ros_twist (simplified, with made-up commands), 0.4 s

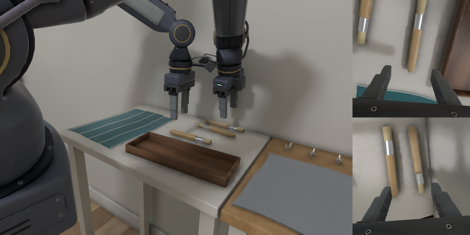R 661 -155 83, 25 3 -97, 97 6 25, 60. L 535 -58 79, 0 0 -100, -97 -24 0, 60. Camera 43 -472 296, 71 62 -34, 66 -75 3

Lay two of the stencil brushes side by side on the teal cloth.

right_twist: {linear: {x: 0.020, y: 0.004, z: -0.008}, angular: {x: -0.02, y: -0.02, z: 0.15}}
right_gripper: {position: 0.060}
left_twist: {linear: {x: 0.005, y: -0.023, z: -0.004}, angular: {x: 0.01, y: 0.01, z: -0.11}}
left_gripper: {position: 0.060}
